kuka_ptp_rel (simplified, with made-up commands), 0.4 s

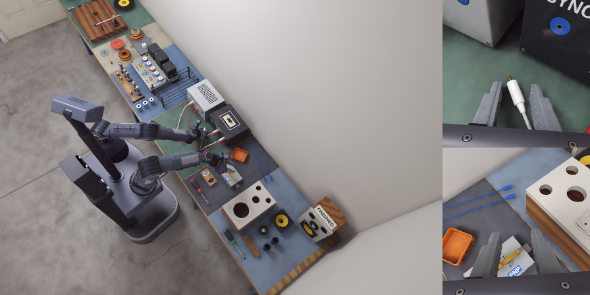R joints -24 5 -45 113 108 -27 74, 461 -472 255, 52 -48 -70, -68 -73 0, 34. L joints 121 -84 143 77 131 -25 109, 597 -82 17, 71 20 -68, 28 -96 0, 32. Torso joints 531. Base. Camera -70 -846 1779, 34 30 -89, 72 -69 4

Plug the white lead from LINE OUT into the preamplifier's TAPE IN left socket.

R: PTP_REL {A1 -0.01, A2 -0.05, A3 0.01, A4 -0.02, A5 0.06, A6 -0.04, A7 -0.09}
L: PTP_REL {A1 0.26, A2 0.05, A3 0.31, A4 -0.13, A5 -0.43, A6 -0.27, A7 0.13}
L: GRIP(0.0)
